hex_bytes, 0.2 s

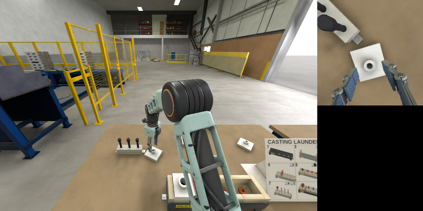R -36 569 506, 0 100 0, 50 0 87, 58. Base. Camera 653, 0 46 89, 100 0 0

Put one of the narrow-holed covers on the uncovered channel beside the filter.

7FD7ED86780080080093C800800800
